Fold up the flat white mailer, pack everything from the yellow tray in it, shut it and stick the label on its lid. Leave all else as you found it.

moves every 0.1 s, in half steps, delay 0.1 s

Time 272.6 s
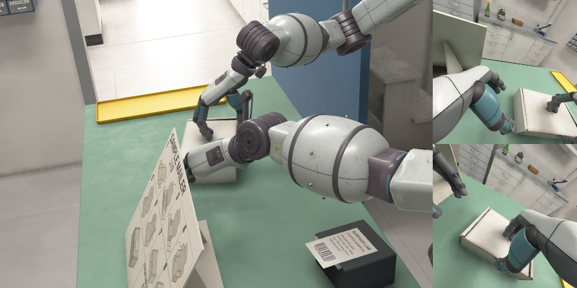C530 R489680581506600500400506503062t522517653i530599655m506599654e586650665 L479674534498567574596482519086t521495653i530389655m506388654e592625421

R500476500 L507496496496502500500t500494500i500505500m500505500
R500452500500498500500t500502500i500498500m500498500 L514490492490504503500t500491500i500509500m500508500
R496456498500486500500t500506500i500496501m500495500 L517486490489506504500t500490500i500510500m500510500
R495480496498470501500t500509500i500493501m500492500 L520490491490506503500t500489500i500511500m500511500
R494492497497464502500t500510500i500491500m500490500 L519490494490506503500t500490500i500510500m500511500
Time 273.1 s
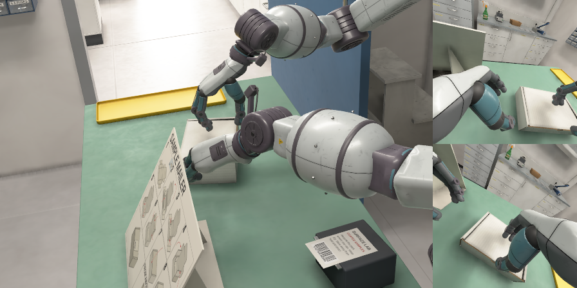C530 R488672581506600500401506492051t522522653i530593655m506594654e584646667 L483672531499572569597485517062t521483653i530401655m506400655e593622418

R492492498498464504500t500511500i500489500m500490500 L518490492489506504500t500491500i500511500m500511500
R489490497498462504500t500510500i500489500m500489500 L517488490488504502500t500491500i500505500m500505500
R491490496497462502500t500510500i500489500m500489500 L519488489489504501500t500498500i500505500m500505500
R493488495495464503500t500510500i500489500m500489500 L518488492490506503500t500498500m500504500
R491488496496464505500t500509500i500494500m500495500 L518490492490506503500t500501500i500501500m500501500
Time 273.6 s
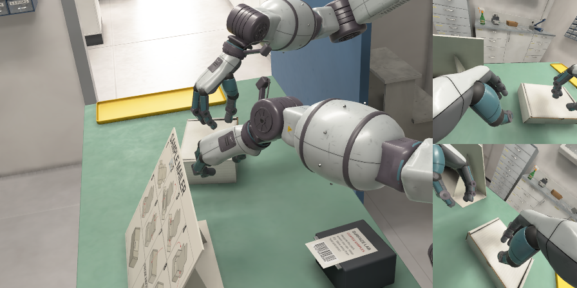C530 R486670580504600500409503458018t522538653i530576655m506577655e584641672 L488669529499579562599490514041t521474653i529412655m506412655e595619415

R492490498496462505500t499504500i500496500m500495500 L518490492490506503500t500495499i500503499m500501499
R494490497497462502500t500500499m500499500 L517488490490506503500t500498500i500501500m500501500e502476487
R491492496497464502500t500503499i500496499m500497500 L518488492489506501500i500501500m500501500
R491490496497464502500t500501500i500499500m500499500 L517486490488506502500t500495500i500504500m500502500
R494494497497462502500t500501500i500499500 L519492489488506502500t500499500i501500500m500501500
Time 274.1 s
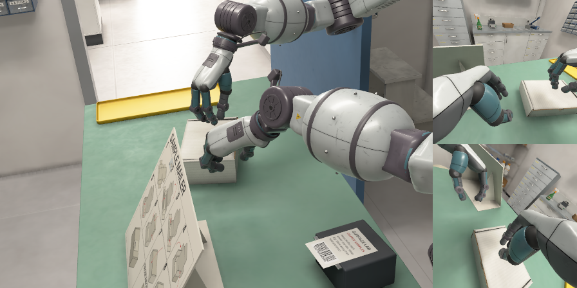C530 R484667578501600498429499430007t522544653i530570654m506572655e581636674 L493666526499585553599495509036t522470653i529415654m506413654e596613412

R491490496498462504500i500502500 L517488490490506503500i500498500m500499500
R491488496498464504500i500501500 L518486492490506503500t500502500m500499500
R493490495497464502500 L518490492490504503500
R491492496497464502500 L510496494494502501500
R491490496497464502500
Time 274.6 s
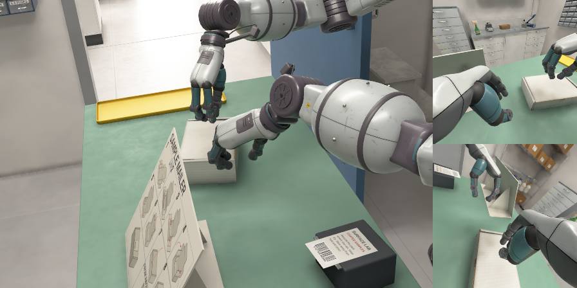C530 R481664577499600495458495409008t522544653i530572655m506572655e577634672 L497663523499589546600498506037t521471653i529413654m506413654e597611409

R491490496497464502500
R491492496498466504500 L500500500
R495496498498478501500
hold
hold
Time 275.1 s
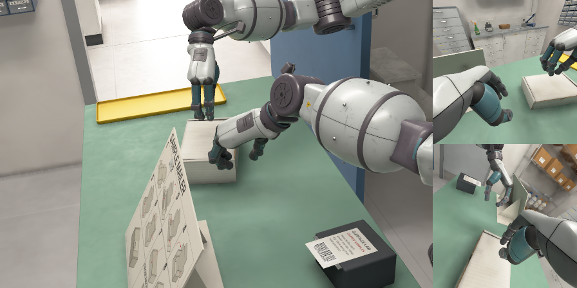C530 R480662576498600493480492402008t522544653i530572655m506572655e572634668 L497663523499589546600498506037t521471653i529413654m506413654e597610409

Ri500498500m500498500
Rt500503501i500495500m500495500
Ri500495500m500495500
Rt500504500i500494500m500495500
Rt500506500
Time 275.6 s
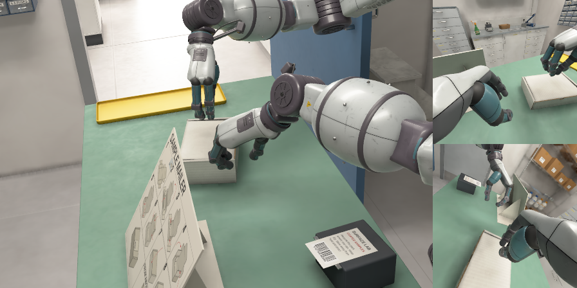C530 R480662576499600493480493402000t522547654i530567655m506566655e572634668 L497663523499589546600498506037t521471653i529413654m506413654e597610409

Rt500504499i500497499m500499499
Rt500508498i500495498m500497499
hold
Rt500504499i500497499m500499500
Ri499497499
Rt500503499
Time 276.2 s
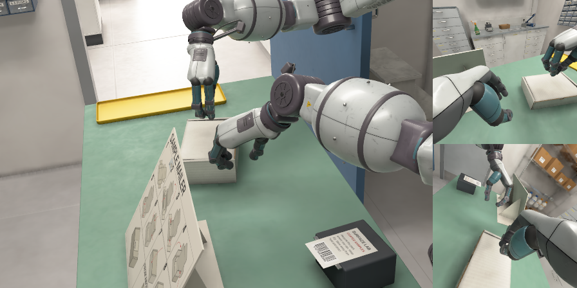C530 R480662576499600493480493402000t521550653i530565655m506563654e572634668 L497663523499589546600498506037t521471653i529413654m506413654e597610409

hold
L500498500
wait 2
Ri500497499
Rt500503499
L509500479496500498500
L522500442488496495500
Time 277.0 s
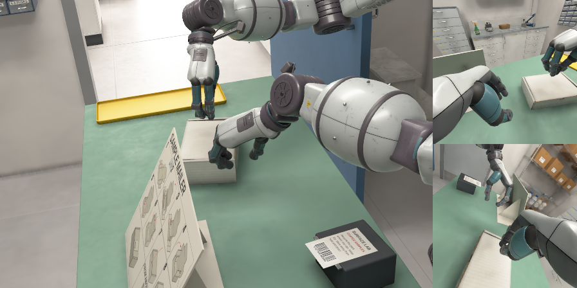C530 R480663577499600493480493402000t521550653i530565655m506563654e572634668 L498663522500589545600497506037t521471653i529413654m506413654e598610408

R502498499 L531498416485492494500e536468459
L536498409484492493500e540464457
L535498407482492492500e539466459
L533498408481494490500e539468464
L532498411482494489500e540470466
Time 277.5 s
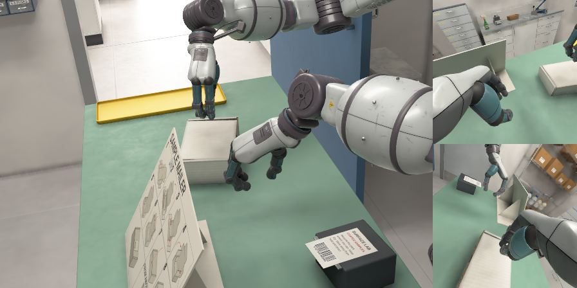C530 R480662576499600493480493402000t521550653i530565655m506563654e572634668 L507663497502595531599493514037t521471653i529413654m506413654e609602397

Rt500502499 L532498411483492491500e541470467
L534502410482492492500e541472470
L534498410482492492500e542474472
L531498409483492491500e541474475
L533502408482494489500
